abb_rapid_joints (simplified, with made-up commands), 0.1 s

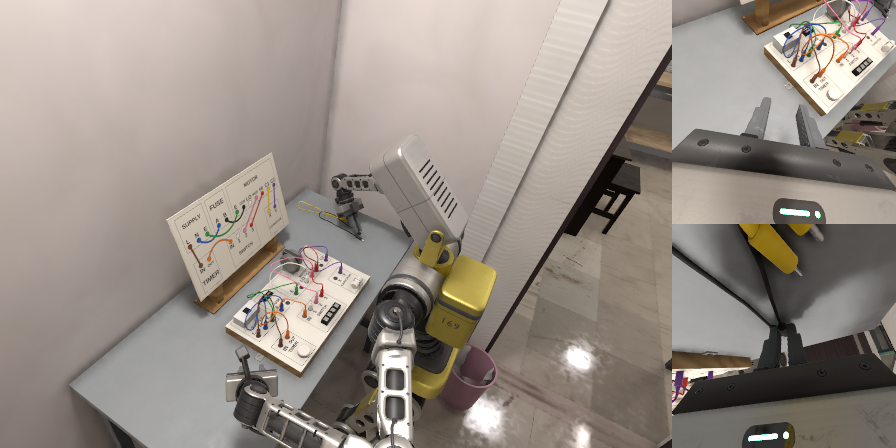R joints 77 41 -111 37 116 -104 10, 408 -416 866, -61 20 -77, -32 -95 0, 11. L joints 92 119 -101 117 130 -56 -69, 309 397 1018, 48 -58 -66, -77 -64 0, 36. Torso joints 451. Base. Camera -46 828 1960, 31 -71 -63, -86 -49 12
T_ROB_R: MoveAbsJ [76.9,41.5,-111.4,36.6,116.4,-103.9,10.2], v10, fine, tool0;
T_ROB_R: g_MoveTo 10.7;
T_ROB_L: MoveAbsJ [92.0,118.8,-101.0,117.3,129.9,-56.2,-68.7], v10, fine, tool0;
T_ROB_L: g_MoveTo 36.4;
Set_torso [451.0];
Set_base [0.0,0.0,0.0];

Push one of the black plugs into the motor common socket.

T_ROB_R: MoveAbsJ [78.7,41.2,-112.1,35.6,113.4,-106.1,5.1], v100, fine, tool0;
T_ROB_R: g_MoveTo 0.5;
Set_base [0.1,0.0,0.0];
